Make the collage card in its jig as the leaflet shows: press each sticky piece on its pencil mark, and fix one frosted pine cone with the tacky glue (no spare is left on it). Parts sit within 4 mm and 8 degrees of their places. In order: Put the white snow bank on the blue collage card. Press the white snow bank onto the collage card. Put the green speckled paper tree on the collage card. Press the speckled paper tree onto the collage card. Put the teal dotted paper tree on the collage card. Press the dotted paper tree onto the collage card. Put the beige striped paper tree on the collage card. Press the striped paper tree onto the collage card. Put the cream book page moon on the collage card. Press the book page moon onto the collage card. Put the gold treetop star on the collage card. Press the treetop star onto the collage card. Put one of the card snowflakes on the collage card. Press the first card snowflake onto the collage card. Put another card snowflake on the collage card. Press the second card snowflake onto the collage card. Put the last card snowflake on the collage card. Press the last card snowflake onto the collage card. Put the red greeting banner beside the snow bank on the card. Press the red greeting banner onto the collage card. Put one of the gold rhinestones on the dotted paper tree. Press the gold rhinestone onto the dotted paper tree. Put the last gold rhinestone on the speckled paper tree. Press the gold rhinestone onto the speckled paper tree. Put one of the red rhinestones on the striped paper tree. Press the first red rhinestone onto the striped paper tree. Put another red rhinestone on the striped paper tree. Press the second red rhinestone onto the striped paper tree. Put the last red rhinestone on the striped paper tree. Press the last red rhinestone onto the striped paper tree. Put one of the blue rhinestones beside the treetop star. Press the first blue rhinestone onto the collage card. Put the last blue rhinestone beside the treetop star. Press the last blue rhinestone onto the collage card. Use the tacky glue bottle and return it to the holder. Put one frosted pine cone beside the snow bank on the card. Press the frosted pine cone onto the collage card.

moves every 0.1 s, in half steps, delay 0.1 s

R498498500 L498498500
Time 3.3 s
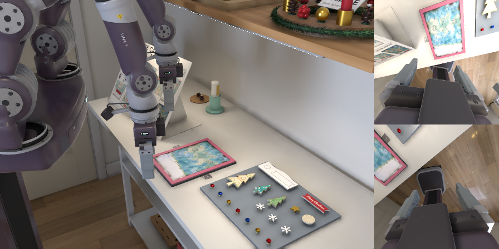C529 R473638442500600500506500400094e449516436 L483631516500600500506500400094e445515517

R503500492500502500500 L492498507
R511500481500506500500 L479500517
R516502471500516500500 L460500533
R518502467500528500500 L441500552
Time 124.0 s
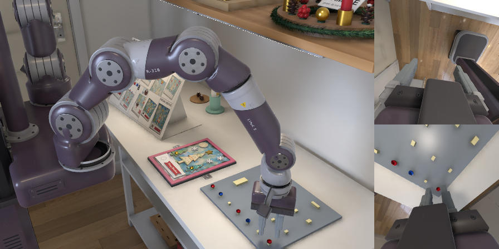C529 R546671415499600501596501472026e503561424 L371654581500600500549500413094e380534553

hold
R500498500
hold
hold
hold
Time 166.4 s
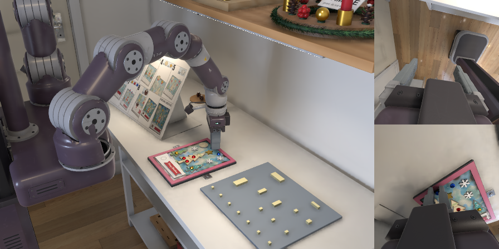C529 R522677524500600500507500400015e487572488 L371655581500600500549500413094e380534553

hold
hold
R499498497500500500485
hold
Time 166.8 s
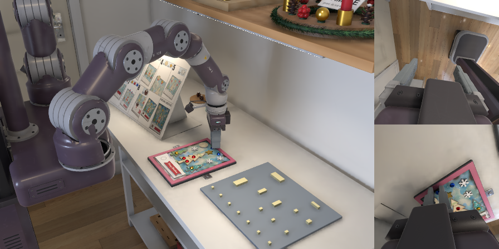C529 R522676524500600500507500400015e487571488 L371655581500600500549500413094e380534553

hold
hold
R499500497
R499504497
R499506497
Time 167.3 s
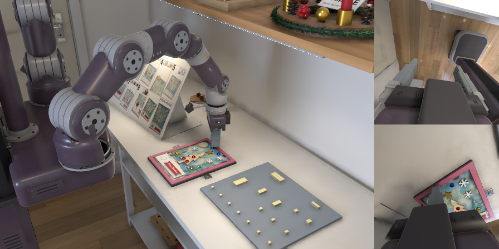C529 R522676524500600500507500400000e487571488 L371655581500600500549500413094e380534553

R498506499
R498504499
R499504497
hold
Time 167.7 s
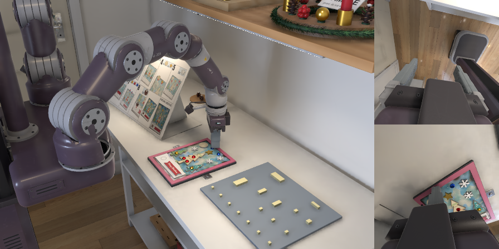C529 R522677524500600500507500400000e487572488 L371655581500600500549500413094e380534553

hold
hold
R499488497 L519490490
R498468495 L543480481
R496440479 L567468471
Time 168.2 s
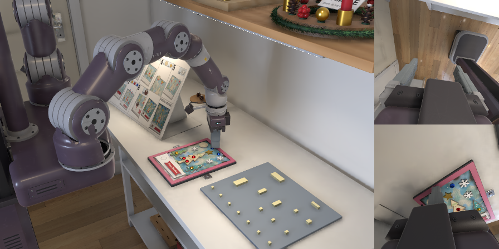C529 R522676524500600499507499400000e487572488 L372654581500600500549499413094e381534552

R488422456 L581460463
R481424432 L588456458500498500500
R475436410 L593456453
R472448399 L594456452
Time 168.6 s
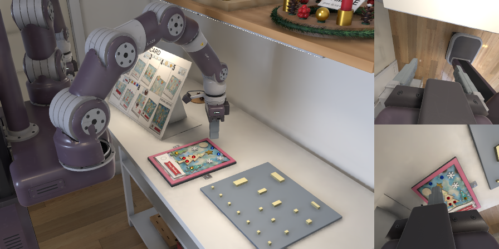C529 R519663516501600500507500400000e483558481 L388647574499600500550501413094e390528541

R470456394 L594456452
R470462394 L593456449499498497500
R468462393 L590456445
R469462391 L589456444497498496500
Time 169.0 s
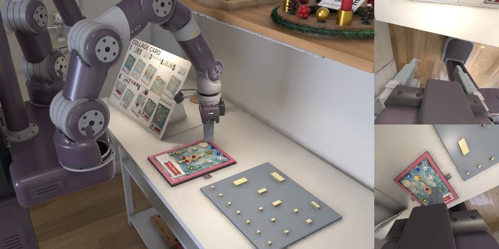C529 R513653495501600501507501400000e478544467 L408638564498600501550502414094e395523526

R469462391 L587456443
R468464393 L588456442497498496500
R468464393 L587456439
R470462394 L585456435
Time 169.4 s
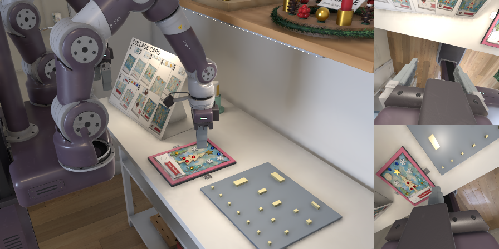C529 R507646473500600501507501400000e469534453 L427629552499600501552502414094e392521519

R470462394 L583456434497498496500
R468462393 L580458435
R470462394498502499500 L574460438
R470464394 L562466447
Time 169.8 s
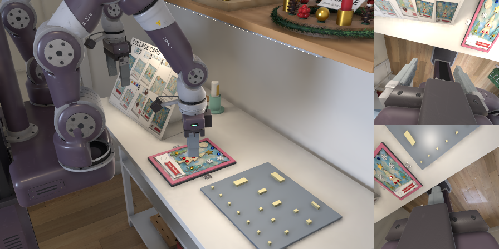C529 R500638451500600501507501400000e458527441 L444620539499600501553502415094e393521518

R470464394497500501500 L545476461
R471462392 L523486479
R470462394e475476488 Le511492501
R469464393 L501498498
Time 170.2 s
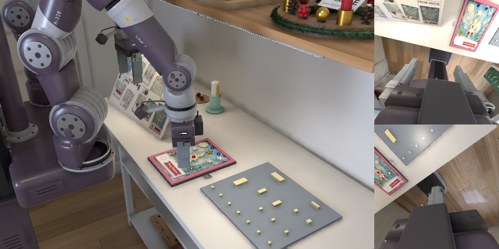C529 R493630428501600502507502400000e446524435 L454614530500600501553501415094e396520519

R471466392
R471464392
R468464393
R470466398
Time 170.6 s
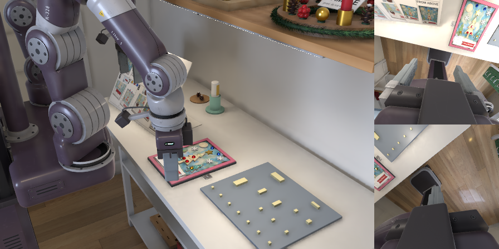C529 R487623406501600502507502400000e442521433 L454614530500600500553500415094e397520519

R472468406
R479476426
R486484451497500501500
R493490475
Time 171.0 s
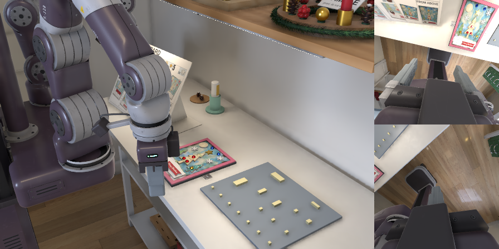C529 R481617388500600501507501400000e444520429 L454614530500600500553500415094e397520519

hold
hold
hold
hold
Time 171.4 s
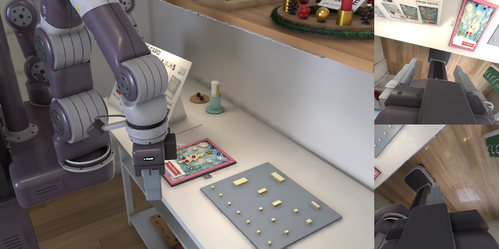C529 R480615385500600501507501400000e444520428 L454614530500600500553500415094e397520519

L499500502
R499500502 L498500503
L500500504
R500498504
L499500502
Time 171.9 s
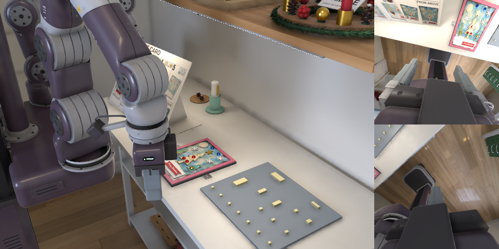C529 R480616385500600500507500400000e444520428 L454614530500600500553500415094e397520519

R499498502
B500501500
B503507500
B509518500
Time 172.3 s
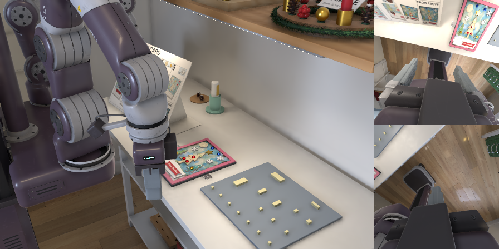C529 R480616385500600500507500400000e444520429 L454614531500600500553500415094e397520519

B516531500
B521542499
B524550499
B526555499
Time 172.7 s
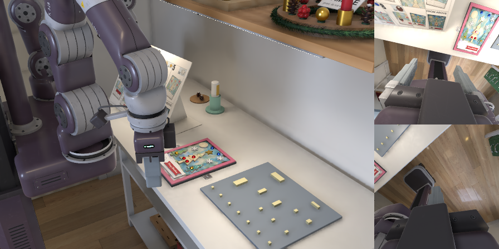C529 R479616398500600501506501400000e443520442 L453614543500600500553500415094e396520532

B527556499
B525552499
B522545499
B517535499
